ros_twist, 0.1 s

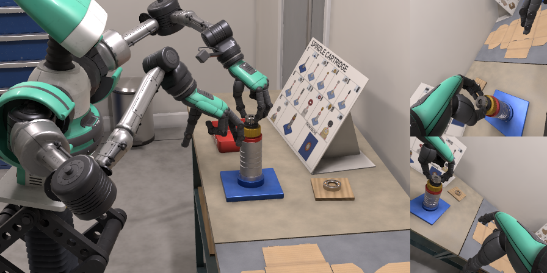R 436 -143 239, 0 0 -100, 98 20 0, 96, tips 15 -12 123, 24 105 124, 6 106 125, -10 40 66, -21 39 59. L 509 88 209, 0 1 -100, -91 42 0, 24, tips 15 -28 124, 24 -67 125, 5 -67 125, -10 -41 58, -21 -40 52. Camera 600 -1528 875, -12 91 -41, 99 12 -2

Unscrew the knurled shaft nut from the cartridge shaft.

right_twist: {linear: {x: 0.000, y: 0.000, z: 0.000}, angular: {x: 0.00, y: 0.00, z: 0.00}}
right_gripper: {position: 0.096}
right_thumb: {thumb_x: 0.000, thumb_y: 0.000, thumb_z: 0.000}
right_index: {index_x: 0.000, index_y: 0.000, index_z: 0.000}
right_middle: {middle_x: 0.000, middle_y: 0.000, middle_z: 0.000}
right_ring: {ring_x: 0.000, ring_y: 0.000, ring_z: 0.000}
right_little: {little_x: 0.000, little_y: 0.000, little_z: 0.000}
left_twist: {linear: {x: 0.000, y: 0.000, z: 0.000}, angular: {x: 0.00, y: 0.02, z: 2.10}}
left_gripper: {position: 0.010}
left_thumb: {thumb_x: 0.000, thumb_y: 0.000, thumb_z: 0.000}
left_index: {index_x: 0.000, index_y: 0.000, index_z: 0.000}
left_middle: {middle_x: 0.000, middle_y: 0.000, middle_z: 0.000}
left_ring: {ring_x: 0.000, ring_y: 0.000, ring_z: 0.000}
left_little: {little_x: 0.000, little_y: 0.000, little_z: 0.000}
